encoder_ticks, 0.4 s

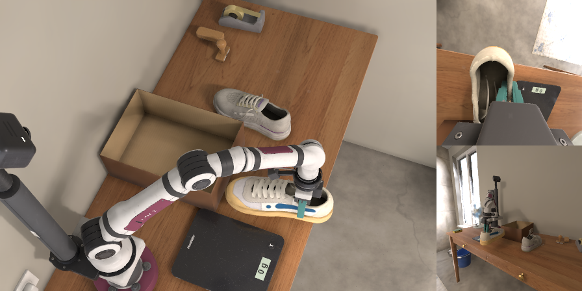R joints 49 49 68 -31 80 15, 295 -391 119, -16 -2 -99, -98 -12 16, 9. Camera -281 -496 1509, 43 24 -87, 38 -92 -7
2608,2610,2826,1697,2955,2215,9

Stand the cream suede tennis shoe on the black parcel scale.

2603,2517,2805,1649,3057,1932,0
